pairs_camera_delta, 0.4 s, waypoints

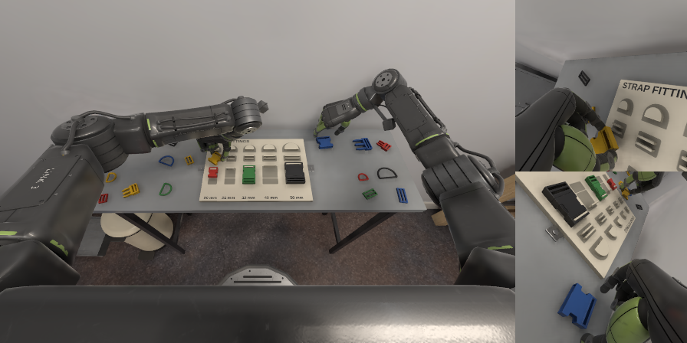R 238 -131 710, -2 35 93, -99 11 -6, 40, tips 15 9 124, 15 85 125, 6 44 74, -10 40 66, -21 39 59. L -126 -54 645, -12 67 74, 80 50 -32, 16, tips 15 -24 124, 15 -66 125, 7 -45 63, -10 -42 56, -22 -42 51. Base. Head 0 57. Camera 569, 0 -54 -84

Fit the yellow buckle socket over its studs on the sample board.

R: position x=+1 y=+0 z=+0 grip=-1 thumb thumb_x=-1 thumb_y=+0 thumb_z=+0 index index_x=+0 index_y=+0 index_z=+0 middle middle_x=+0 middle_y=+0 middle_z=+0 ring ring_x=+0 ring_y=+1 ring_z=+0 little little_x=+0 little_y=+0 little_z=-1 | L: position x=+36 y=+25 z=-9 rotation rx=-0.2 ry=-17.2 rz=-26.8 grip=-16 thumb thumb_x=+2 thumb_y=-20 thumb_z=-5 index index_x=+3 index_y=+19 index_z=-6 middle middle_x=+0 middle_y=+0 middle_z=+1 ring ring_x=+0 ring_y=+1 ring_z=+0 little little_x=+1 little_y=+1 little_z=+0 | base forward=+0 left=+0 turn_left=+0.0
